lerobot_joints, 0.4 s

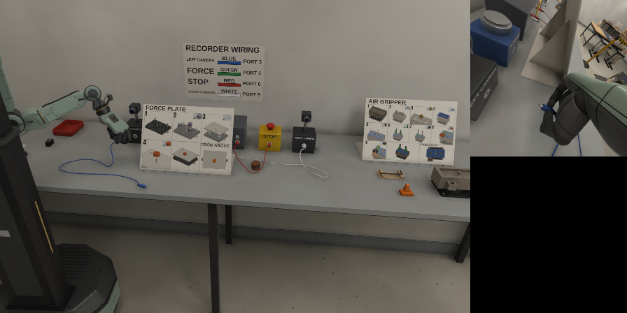R joints 56 -6 113 -20 -88 55, 263 -360 900, 12 15 -98, -38 -91 -18, 1, tips 22 40 128, 25 67 130, 8 53 76, -13 51 68. Torso joints 783. Base. Camera -1243 -957 1720, 86 3 -51, 3 -100 0
{"j1.pos": 56.4, "j2.pos": -6.5, "j3.pos": 112.6, "j4.pos": -20.1, "j5.pos": -88.5, "j6.pos": 54.8, "grip.pos": 1, "thumb_x.pos": 22.4, "thumb_y.pos": 40.3, "thumb_z.pos": 127.9, "index_x.pos": 24.6, "index_y.pos": 67.2, "index_z.pos": 129.9, "middle_x.pos": 8.4, "middle_y.pos": 53.5, "middle_z.pos": 75.9, "ring_x.pos": -13.4, "ring_y.pos": 50.7, "ring_z.pos": 67.8, "t1.pos": 782.7, "forward.pos": 0.0, "left.pos": 0.0, "turn_left.pos": 0.0}

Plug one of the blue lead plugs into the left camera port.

{"j1.pos": 56.0, "j2.pos": -3.9, "j3.pos": 103.8, "j4.pos": -15.7, "j5.pos": -77.7, "j6.pos": 46.3, "grip.pos": 0, "thumb_x.pos": 23.1, "thumb_y.pos": 47.2, "thumb_z.pos": 125.0, "index_x.pos": 25.7, "index_y.pos": 59.3, "index_z.pos": 125.9, "middle_x.pos": 8.4, "middle_y.pos": 53.5, "middle_z.pos": 75.8, "ring_x.pos": -13.4, "ring_y.pos": 50.4, "ring_z.pos": 68.5, "t1.pos": 782.7, "forward.pos": 0.0, "left.pos": 0.0, "turn_left.pos": 0.0}
